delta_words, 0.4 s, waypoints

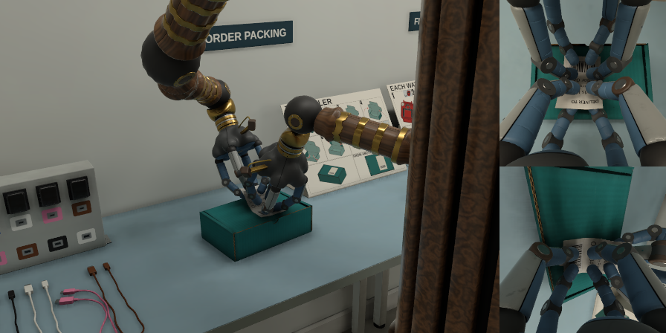R 27 493 1105, -28 88 38, 21 -33 92, 26, tips 0 -22 178, 24 0 179, 0 24 179, -23 -1 178. L -9 480 1155, 33 82 -46, -24 -40 -88, 21, tips 0 21 178, 20 0 179, -1 -19 178, -19 0 179. Base. Camera 590, -1 34 94, 100 4 0

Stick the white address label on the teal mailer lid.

R down 4 tipaway 0 open 10t500490504i500500500m500501500r495499502 L up 1 away 1 open 16t500504500i505500500m501488500r495501500 B500500500
